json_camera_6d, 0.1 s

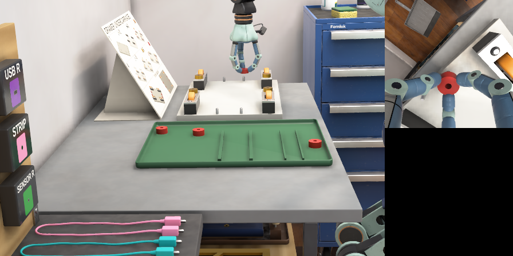R 173 -202 2149, 3 96 29, 16 28 -95, 24, tips 0 -20 146, 17 10 145, -17 9 146. Base. Camera 1238, -4 -96 -28
{"arm": {"position": [0.173, -0.202, 2.149], "rotation": [0.986, -0.079, 0.146, 0.163, 0.277, -0.947], "gripper": 0.024, "thumb": [0.000, -0.020, 0.146], "index": [0.017, 0.010, 0.145], "middle": [-0.017, 0.009, 0.146]}, "base": [0.000, 0.000, 0.000]}

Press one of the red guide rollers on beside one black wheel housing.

{"arm": {"position": [0.172, -0.197, 2.149], "rotation": [0.986, -0.079, 0.146, 0.163, 0.276, -0.947], "gripper": 0.008, "thumb": [0.000, -0.012, 0.142], "index": [0.009, 0.004, 0.141], "middle": [-0.009, 0.003, 0.142]}, "base": [0.000, 0.000, 0.000]}
